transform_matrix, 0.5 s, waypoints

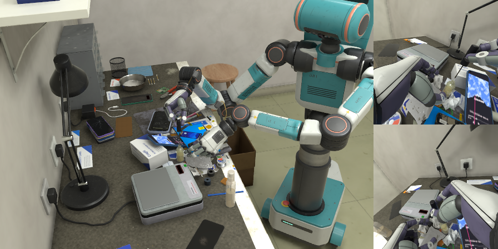R 546 -400 174, 52 62 -59, 77 -64 1, 0, tips 13 39 122, 15 66 123, 7 33 75, -8 30 69, -17 31 61. L 551 -348 80, 9 -76 -64, -99 -12 0, 50, tips 15 -15 122, 24 -80 123, 6 -80 123, -9 -31 78, -19 -32 71. Camera 1482 230 909, -70 -45 -55, -51 86 -5
right matrix: 0.373 0.766 0.524 0.546 0.452 -0.643 0.618 -0.400 0.810 0.006 -0.586 0.174; gripper: 0.000; thumb: 0.013 0.039 0.122; index: 0.015 0.066 0.123; middle: 0.007 0.033 0.075; ring: -0.008 0.030 0.069; little: -0.017 0.031 0.061
left matrix: 0.078 -0.993 0.091 0.551 -0.637 -0.120 -0.761 -0.348 0.767 0.001 -0.642 0.080; gripper: 0.050; thumb: 0.015 -0.015 0.122; index: 0.024 -0.080 0.123; middle: 0.006 -0.080 0.123; ring: -0.009 -0.031 0.078; little: -0.019 -0.032 0.071

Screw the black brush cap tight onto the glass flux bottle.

right matrix: 0.374 0.766 0.524 0.547 0.453 -0.643 0.617 -0.399 0.810 0.007 -0.587 0.174; thumb: 0.014 0.044 0.120; index: 0.015 0.062 0.122; middle: 0.007 0.033 0.076; ring: -0.008 0.029 0.068; little: -0.016 0.032 0.062
left matrix: 0.078 -0.993 0.092 0.556 -0.637 -0.120 -0.761 -0.382 0.767 0.001 -0.642 0.050; gripper: 0.044; thumb: 0.015 -0.019 0.122; index: 0.024 -0.078 0.123; middle: 0.006 -0.076 0.123; ring: -0.009 -0.031 0.077; little: -0.018 -0.033 0.071
